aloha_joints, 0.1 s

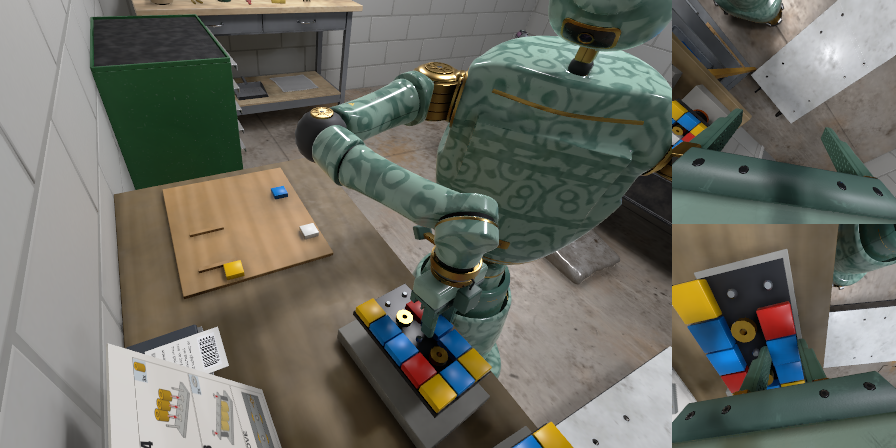R joints 98 31 -88 102 120 -103 45, 493 -91 121, 2 9 -100, -85 52 3, 37. L joints 104 58 -71 94 -145 145 159, 506 356 257, 0 0 -100, 0 100 0, 110. Torso joints 262. Base. Camera 882 -148 625, -70 -25 -67, -40 91 7
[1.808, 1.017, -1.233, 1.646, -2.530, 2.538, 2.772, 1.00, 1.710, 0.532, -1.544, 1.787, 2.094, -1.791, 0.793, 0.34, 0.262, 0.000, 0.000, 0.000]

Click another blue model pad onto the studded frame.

[1.810, 1.016, -1.233, 1.646, -2.530, 2.539, 2.771, 1.00, 1.711, 0.533, -1.545, 1.788, 2.096, -1.791, 0.794, 0.47, 0.262, 0.000, 0.000, 0.000]
